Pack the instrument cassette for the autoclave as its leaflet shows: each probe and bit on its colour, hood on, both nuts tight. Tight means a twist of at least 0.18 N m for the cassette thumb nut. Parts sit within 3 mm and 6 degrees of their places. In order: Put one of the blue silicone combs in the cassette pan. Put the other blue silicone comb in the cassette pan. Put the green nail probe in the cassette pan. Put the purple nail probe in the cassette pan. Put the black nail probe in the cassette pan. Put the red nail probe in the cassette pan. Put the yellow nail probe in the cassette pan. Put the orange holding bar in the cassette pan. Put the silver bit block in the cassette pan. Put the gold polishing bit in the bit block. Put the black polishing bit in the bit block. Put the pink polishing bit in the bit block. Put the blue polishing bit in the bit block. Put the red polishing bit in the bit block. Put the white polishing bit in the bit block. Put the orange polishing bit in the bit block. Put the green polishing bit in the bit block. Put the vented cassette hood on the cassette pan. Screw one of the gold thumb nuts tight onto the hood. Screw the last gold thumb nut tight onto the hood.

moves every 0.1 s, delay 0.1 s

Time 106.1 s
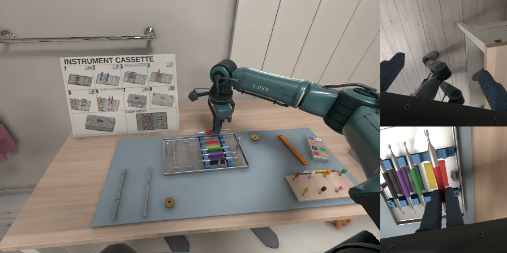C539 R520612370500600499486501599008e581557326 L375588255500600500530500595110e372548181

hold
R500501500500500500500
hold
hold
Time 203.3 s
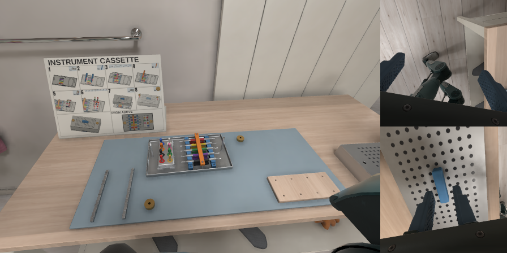C539 R662606342500600500508500400028e623539279 L375588255500600500530500595110e372548181

R500516501
R500512499
R500512500
R500508501
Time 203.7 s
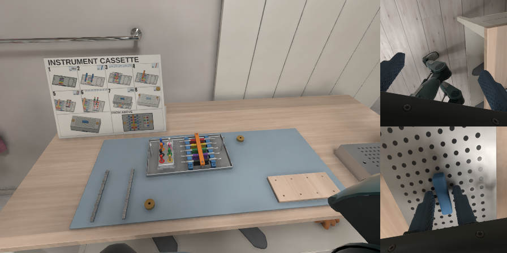C539 R662612342500600500508500400028e622540281 L375588255500600500530500595110e372548181

hold
hold
R500499500500501500472
hold
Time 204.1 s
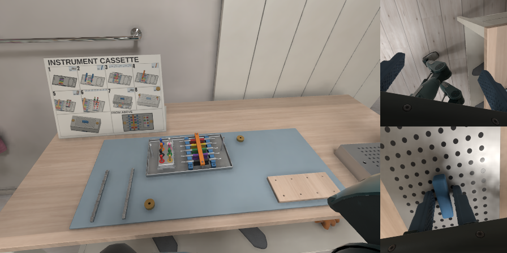C539 R662613342500600500507500400025e622540281 L375588255500600500530500595110e372548181

hold
hold
hold
hold
R495494499500498500500
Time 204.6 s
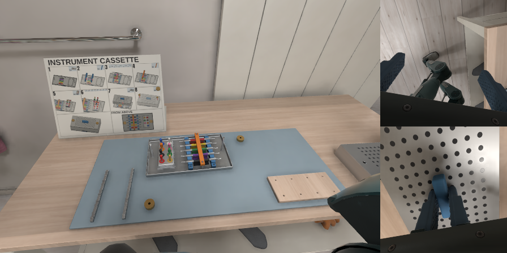C539 R662613342500600500507500400016e622540281 L375588255500600500530500595110e372548181

R488488499500495500500
R476485497500492500500
R463486495501488500500e506488474
R452487494500482500500
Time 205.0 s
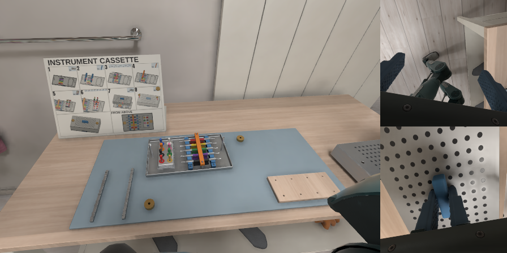C539 R652608341501600500520500402016e624535273 L375588255500600500530500595110e372548181

R446488494500478501500
R444489494500476501500
R443489493500473501500
R443489493500471501500e501498489
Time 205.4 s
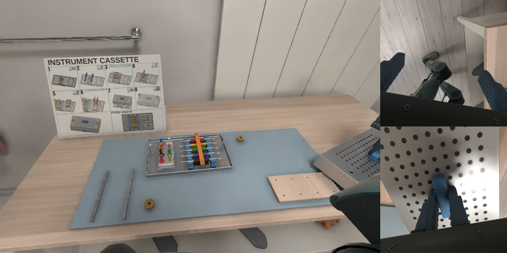C539 R628604338500600500554500416016e625530264 L375588255500600500530500595110e372548181

R444489493500470500500
R446490494500469500500
R448491494499469500500
R449491495499470501500
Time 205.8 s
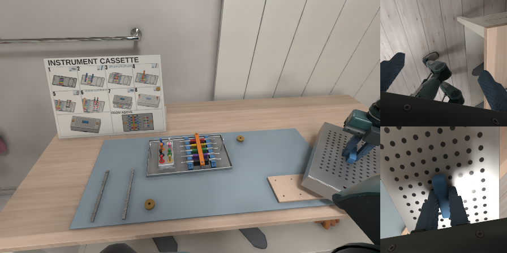C539 R605600334501600500586499449016e625531263 L375588255500600500530500595110e372548181

R450491495500470501500
R452491495500470500500
R452491495500470500500
R452492495500470501500
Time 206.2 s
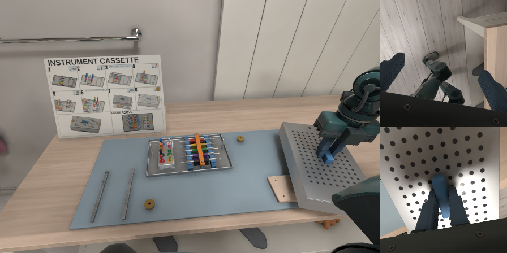C539 R583597332501600500600499493016e624533270 L375588255500600500530500595110e372548181

R453492495500469501500
R453492495500470500500
R452493495500470500500
R452493495499470500500
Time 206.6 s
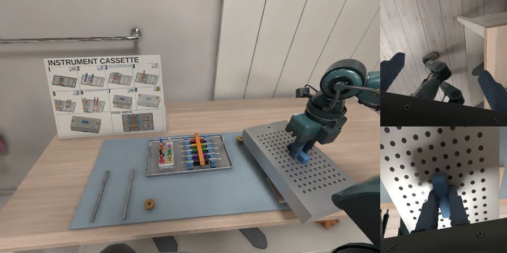C539 R563594330500600500592499539016e621539283 L375588255500600500530500595110e372548181

R451493496500470500500
R450493496500470501500
R448493495500469501500e469519547
R447494495500470500500
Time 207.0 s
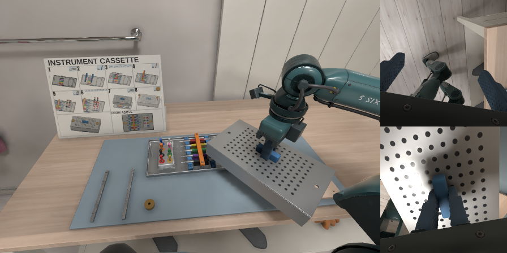C539 R541591328500600500564500577016e611549303 L375588255500600500530500595110e372548181

R445494496500470500500
R443495496499471501500e451511543
R442495496500472501500e447499539
R442496496500474501500e449490533
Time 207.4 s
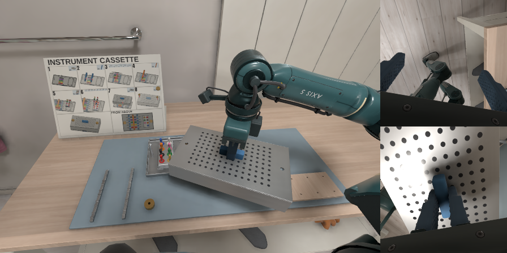C539 R516589326501600500524500597016e589552322 L375588255500600500530500595110e372548181

R444497496500477501500e448484527
R449498497501481501500e453485520
R456500498501485501500e458492514 Le500501500
R466501499500490501500e469496509
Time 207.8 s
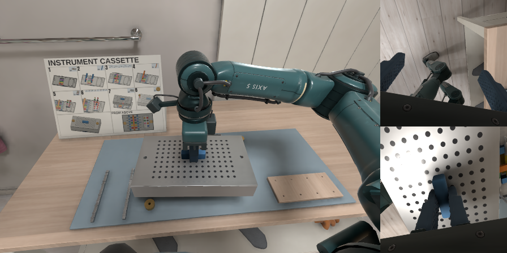C539 R494590324500600500493500600016e567548332 L375588255500600500530500595110e373548181

R478502499499494500500e478501505
R489500500e488502502
Re496501500
R500499500
